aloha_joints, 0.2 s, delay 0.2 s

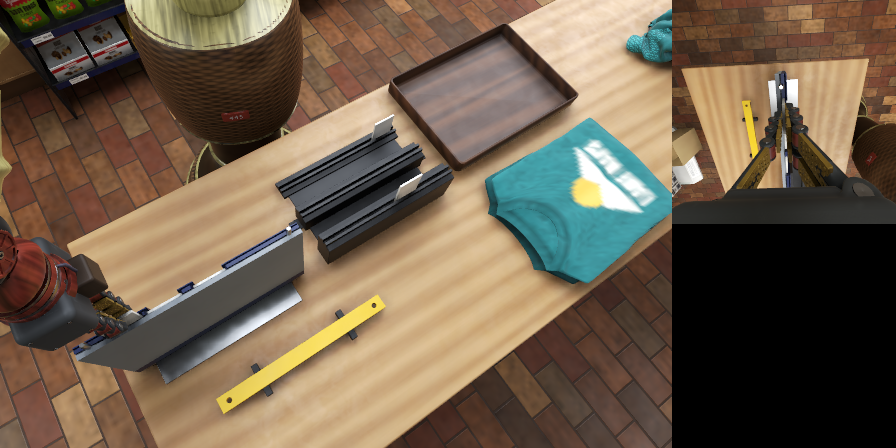R joints 15 27 19 74 0 60 -126, 682 -177 1059, 0 0 -100, -94 -35 0, 3. Torso joints 254. Camera 830 49 1627, -37 13 -92, 21 98 6
[0.268, 0.472, 0.328, 1.292, 0.004, 1.049, -2.199, 0.02, 0.254]

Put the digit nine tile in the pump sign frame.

[0.269, 0.472, 0.337, 1.299, 0.007, 1.027, -2.202, 0.19, 0.254]
